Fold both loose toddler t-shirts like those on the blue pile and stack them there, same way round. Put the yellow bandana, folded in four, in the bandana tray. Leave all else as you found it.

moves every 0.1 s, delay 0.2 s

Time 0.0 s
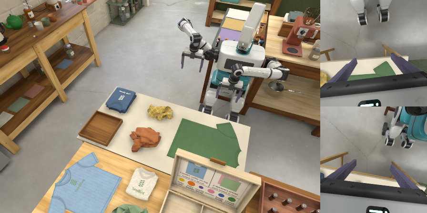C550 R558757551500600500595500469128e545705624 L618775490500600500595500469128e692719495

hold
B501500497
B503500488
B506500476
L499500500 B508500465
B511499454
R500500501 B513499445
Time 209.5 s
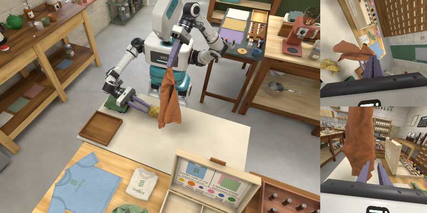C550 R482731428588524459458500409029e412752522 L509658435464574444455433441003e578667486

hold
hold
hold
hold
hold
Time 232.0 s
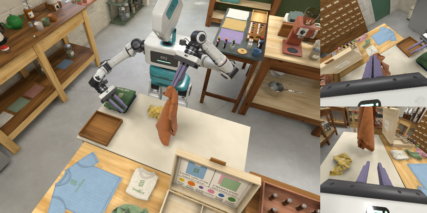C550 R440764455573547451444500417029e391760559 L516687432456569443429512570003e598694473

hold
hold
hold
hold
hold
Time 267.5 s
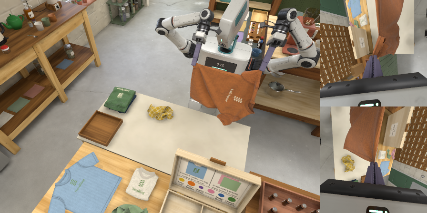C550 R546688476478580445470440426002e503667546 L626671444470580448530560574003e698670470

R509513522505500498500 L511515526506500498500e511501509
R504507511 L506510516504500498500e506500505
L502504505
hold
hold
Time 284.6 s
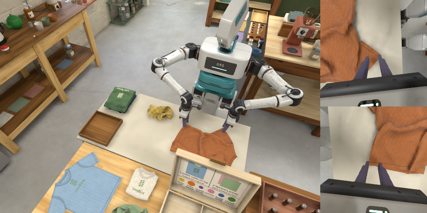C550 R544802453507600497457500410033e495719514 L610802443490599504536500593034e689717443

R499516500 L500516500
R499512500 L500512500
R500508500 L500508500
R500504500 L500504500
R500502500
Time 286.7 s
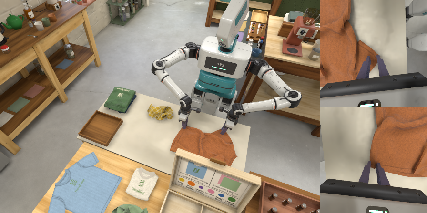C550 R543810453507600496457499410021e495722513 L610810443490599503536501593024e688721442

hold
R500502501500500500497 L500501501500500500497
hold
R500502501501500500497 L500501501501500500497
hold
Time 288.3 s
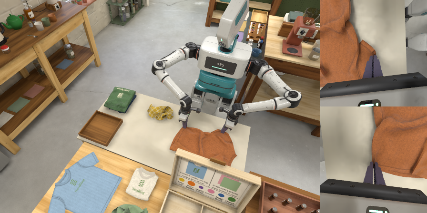C550 R543810453506600497457500410005e495722513 L610810443490599504536500593002e689721442

R505493517502500499500 L511486513502500499500
R505494517502500499500 L511487514503500499500
R505495518503500499507 L511489514503500499500
R506496518503499499500 L512490516503500499500
R507497519503499498500 L512490516503500499500
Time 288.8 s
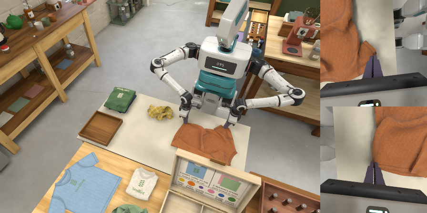C550 R545806462508600500457503410004e492720517 L615803449491599507536497593002e694718444

R507497520503499498500 L511491517503500499500
R507498520503499499500 L511492517503500498500
R507498520503499499500 L511493518503500498500
R508498521503499499500e496496506 L510494518503500499500
R509498520503499499500e498496504 L508495517503500499500e505495503
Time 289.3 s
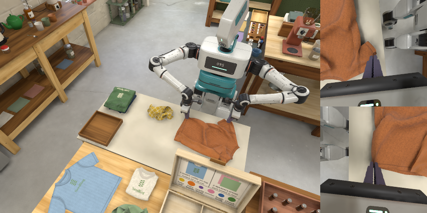C550 R549805472510599505458509409004e490720520 L621798458493599512536491593002e699717447

R508499516503499499500e499499501 L507496514503500499500
R505499511502500499500 L505497510502500499500
R502500506501500499500 L502499506
hold
L500500500
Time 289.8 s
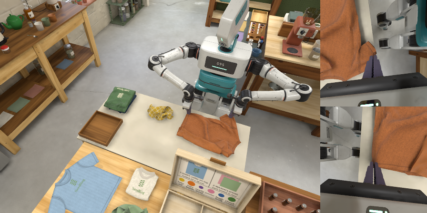C550 R553804481512599509460513409004e489719522 L625795466495599516536487592002e702715449

hold
hold
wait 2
R500500500502501499500 L499495498501501500500
R500499500503501499500 L498488495501502499500
R499498499505502498500 L496483490501503499500
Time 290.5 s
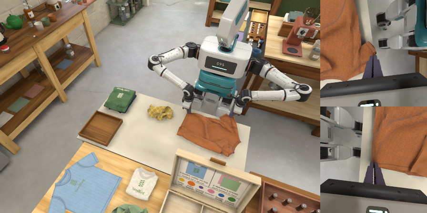C550 R553804482512599510460514409004e489719522 L625795467495598517536486592002e702715449

R498497498506502497500 L495481486502504499500
R497497497506501497500 L494481482503504499500
R497497496506501497500 L492483480503503499500
R497498496506501497500 L491485479502501499500
R497498495505500498500 L490488479502500499500
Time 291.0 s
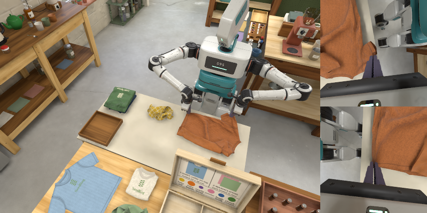C550 R552803481516597517458523412004e489720521 L624787462497598520540483590002e700712448

R496498494504500498500 L489490478502500499500
R496498494504500498500 L489493477
R497499495505500498500 L488497476501500499500e482497494
R498500495505500498500 L488500476502500499500e481497494
R497500495505500497500 L488503476502500499500
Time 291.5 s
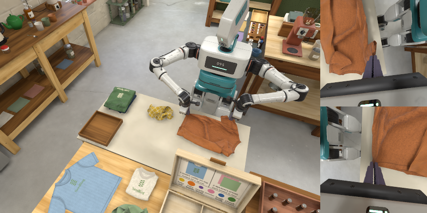C550 R550801478521594528459534415004e491722518 L618780449499597525542478588002e692710444

R497501495504500497500 L488505477501500499500
R497501495504500498500 L488507477501500499500
R498501495505500498500 L488508477501500499500
R498502495505500498500 L489511478501500499500
R497502495505500498500 L489512478501500499500
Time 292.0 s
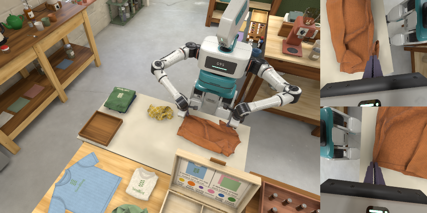C550 R549802476525590535461543418004e494724514 L612781437501596528541474587002e681711441

R497502495505500498500 L489515480
R498502496505500498500 L490517481501500500500
R498503496505500497500 L491519482501500500500
R497503495505500497500 L491520483501499499500
R497504495506500497500 L491520484501500499500
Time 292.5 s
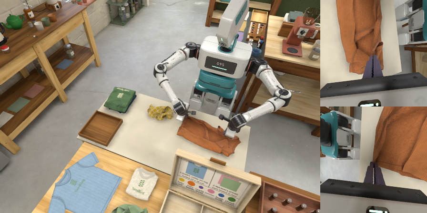C550 R547802473529585545463553424004e499727510 L605789424503595531541470586002e669716439

R497504495506500498500 L492520485
R498504496505500498500 L494517488500500500500
R499502497504500498500 L496512492
L498507496500500500500
R499501500 L499502498
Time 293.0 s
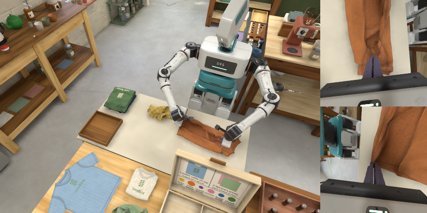C550 R546804470533578552466562429004e505732504 L601798417504594534540468585002e657723439

hold
hold
hold
hold
R500500499501500499500 L502500503
R499501497502500499500 L504501507501500499500
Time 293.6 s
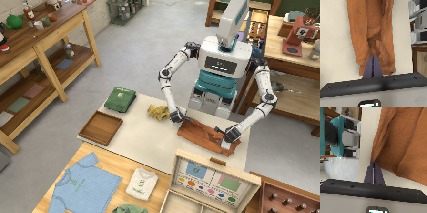C550 R546805470534577554466564431004e506732504 L600801415504594534540467586002e655724439

R499501496502500499500 L504501508
R498501497502500499500 L504501507
L502501504501500500500
hold
L500500501
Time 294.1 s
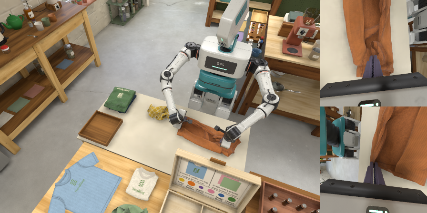C550 R545805468536574557468567433004e510734502 L602801418505594534540467585002e658724439

hold
hold
R500500500500500500514 L500500499500500500518
hold
hold
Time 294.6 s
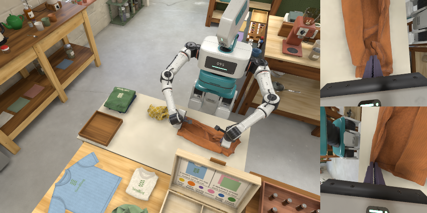C550 R545805468536574557468567433004e510734501 L602801418505593535540466585002e658724439

hold
hold
hold
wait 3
R497500495 L497499495
R494500489498500501500 L494498489
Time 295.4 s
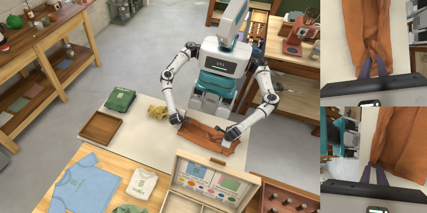C550 R545805468536574557468567433018e510734501 L602801418505593535540466585020e658724439

R491499482496500503500 L491497483498500501500
R489497478493500504500 L490494480495500502500
R490494481490500504500 L491490483492500504500
R492490486487500505500 L493487489491500506500
R495484492485501505500 L497484493491499507500
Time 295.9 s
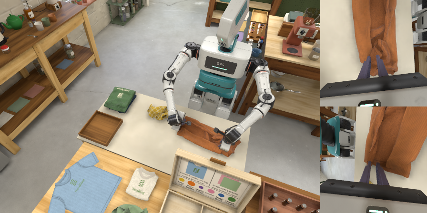C550 R542805461533578552465562429018e514733499 L599800412503595532540469586020e651724440

R498479495485501505500 L499481497492499507500e528481498
R499476497486501504500e475474522 L499479500493500506500e526482500
R499474498488501503500 L500478501493500506500
R499473499489501503500 L501478500494499505500
R500474499490501503500 L501479501495499504500
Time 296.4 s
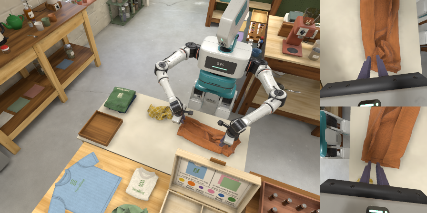C550 R539795457526592529460538416018e500721508 L597791408492598517542488590020e664716439

R499480499493501502500 L500484501496500504500
R500486499495500501500 L501488501498500503500
R500492500 L501494501499500501500
hold
hold
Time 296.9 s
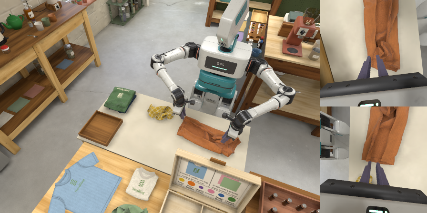C550 R539783456522597512458521412018e494713516 L597780409484598508542500591020e673711440

hold
R505503497499500501540 L503503502500500500540
R510506495499500502540 L506506504500501500540
R516508493499500503540 L509510507500501499540
R520510490498501504540 L511513509500501498540
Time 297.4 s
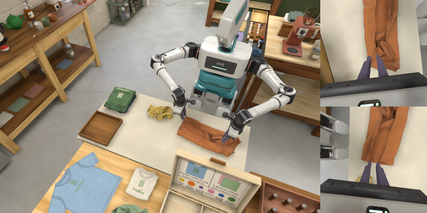C550 R540783456521597512457520412018e494712516 L598781410484598507542500591024e674711440

R521511489497501505540 L512514511499501498540
R521511489497500505540 L512514511499501498535
R521512490497500505540 L513514510
R520513490497500505540 L513515510499501498500
R519514490496500505526 L512516510499501498500
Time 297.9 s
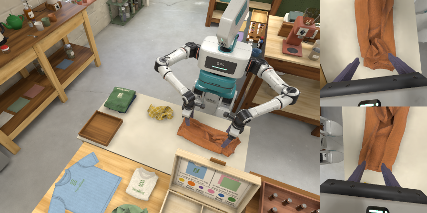C550 R550788451514599508456514411058e501713508 L603787414487599506544500590110e680712441

R517515490496500506500 L510517509499501498500
R512519493496500506500e516499488 L508521506499501498500
R507523495497501506500e512504491 L505525503499501498500
R502525498e506510495 L502526501
R500526500499500501500e503511497 L500525500500501499500
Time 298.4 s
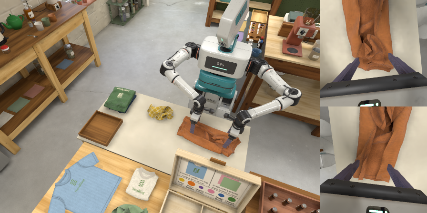C550 R560798446502600501454502411105e510713501 L610798419491599504546500589110e685716441

R499521500 L500520500
R500514500 L500513500500500500500
R501507500 L500507500
R501503500
hold
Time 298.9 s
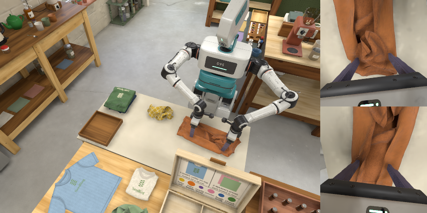C550 R560809445500600500454500411105e512719499 L610808419492600504546500589110e683720441

hold
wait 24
R500501504500503500500 L499501499500503500500
R501501508500506499500 L496501497500506500500
R501501512500509500500 L493501495501509500500
R501501515500512500500 L491501494501512500500
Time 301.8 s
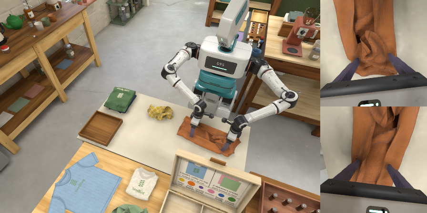C550 R560809446500600500452500412105e512719499 L610809419492600504548501588110e683721441

R502501516501513500500 L490501494500513500500
R504501516501513500500 L490501494500513500500
R504501515500513500500 L489501495500513500500
R504501514500512500500 L488501495500513499500
R505501514501512500500 L487501495500513499500e482499498
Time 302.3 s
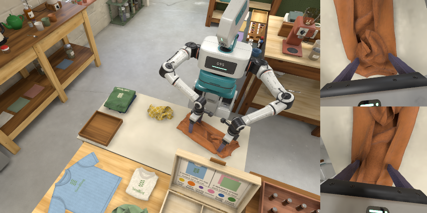C550 R561809453500600500435500424105e509717501 L605809416493600506565500576110e677722439

R506501514501513500500 L486501496500513500500
R506501513500513500500 L486501496500513500500
R507501512500513500500 L485501497500513500500
R508501512501513500500 L485501498500513500500
R508501512501513500500 L485501499500513500500
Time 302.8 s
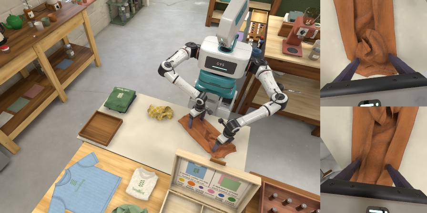C550 R564809461500600499419500442105e507716502 L598809413495600507581500558110e668722438

R508501511500513500500 L484501499500513500500
R509501510500513500500 L484501499500513500500
R509501509500513500500 L484501500500513499500
R509501508501513500500 L484501501500513499500
R509501508501512499500 L483501502500513500500
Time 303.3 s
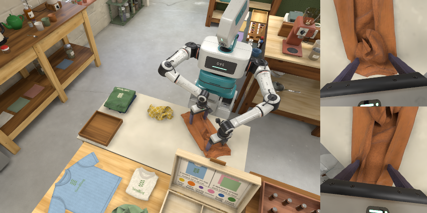C550 R568809467500600499407500464105e507715502 L590809413496600508593500536110e658724439

R510501508500512500500 L484501502500513500500
R510501507500513500500e506497496 L483501503500513500500
R510501506500513500500 L483501503500513500500
R510500505500513500500 L483501504500513500500
R510500505501513500500 L483501505500513500500
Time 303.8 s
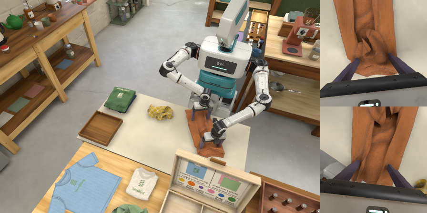C550 R573809471500600499401500484105e510715501 L582809413499600509599500515110e647726440

R510501504501513499500 L483501505500513500500
R510501503500513499500 L483501506500513499500
R510501503500513500500 L483501507500513499500
R510501502500512500500 L483501507499513500500
R510501501500512500500 L484501507499513500500
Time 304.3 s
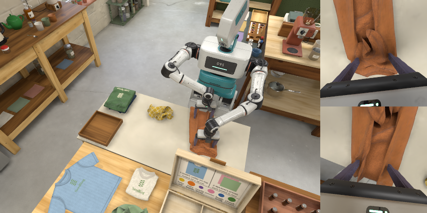C550 R578809473500600500401500512105e513715499 L572809416501600509599500488110e636727444

R509501501500512500500 L484501508500513500500
R507500500500510500500 L487501507500511500500
R505501500500508500500 L491501505500507500500
R503501500 L495501503500504500500
hold
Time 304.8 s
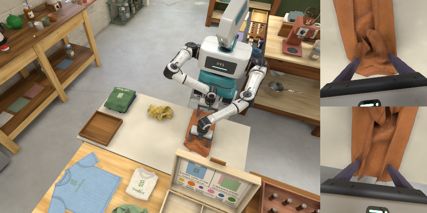C550 R583809474500600500405500532105e516715496 L564809419503600509594500467110e627728448

hold
hold
hold
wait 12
R499501496 L499501496
R497501493 L497501493
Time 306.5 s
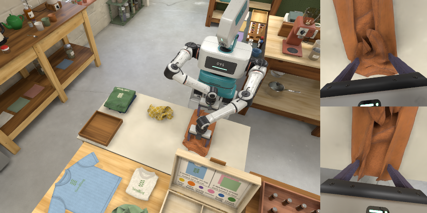C550 R584809474500600500407500537105e517716496 L562809420503600509593501462110e626728449

R496501492 L496501492
R497501493 L497501492
R498501496
hold
hold
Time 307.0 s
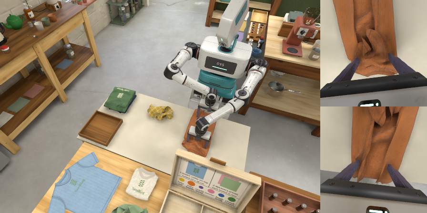C550 R583809471500600500407500537105e517716496 L561809418503600509593501462110e621730452

hold
hold
R500493499500500500497 L500493499499499499497
R500483499 L500483499
R500472500 L500472499500500500500
